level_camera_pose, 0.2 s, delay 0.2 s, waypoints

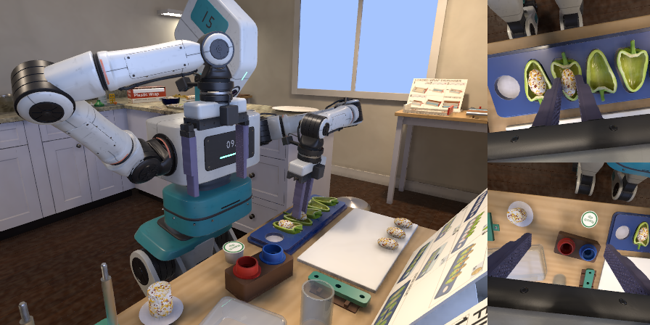R -54 235 638, 0 100 0, 67 0 74, 128. L 160 418 865, -10 99 8, 65 0 76, 24. Base. Camera 466, 0 29 96, 100 1 0
R487559410500600500567500574128 L540604466490599508565500576024 B500500500

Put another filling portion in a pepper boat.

L540606466491599508566500576036
